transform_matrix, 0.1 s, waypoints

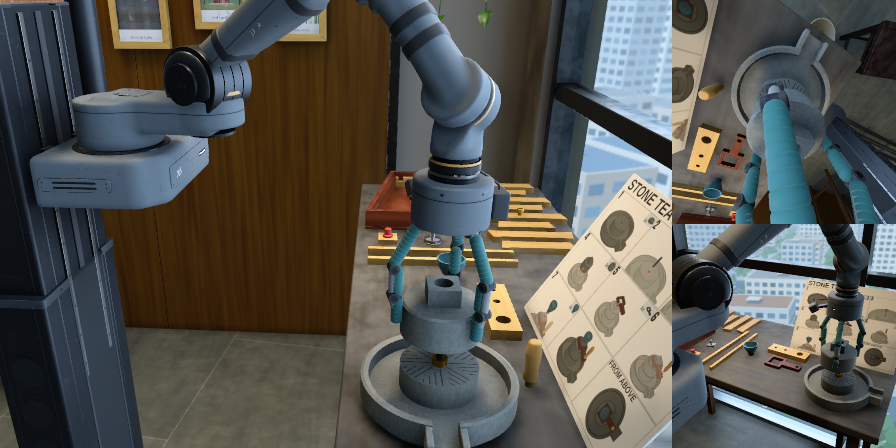R 572 -207 134, -1 1 -100, -34 -94 -1, 108. Base. Camera 480 -914 545, -7 93 -37, 100 7 0
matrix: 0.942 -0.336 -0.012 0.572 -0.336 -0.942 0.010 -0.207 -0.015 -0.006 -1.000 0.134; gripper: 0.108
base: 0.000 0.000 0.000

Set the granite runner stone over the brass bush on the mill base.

matrix: 0.938 -0.345 -0.003 0.574 -0.345 -0.938 0.006 -0.215 -0.005 -0.005 -1.000 0.130; gripper: 0.097
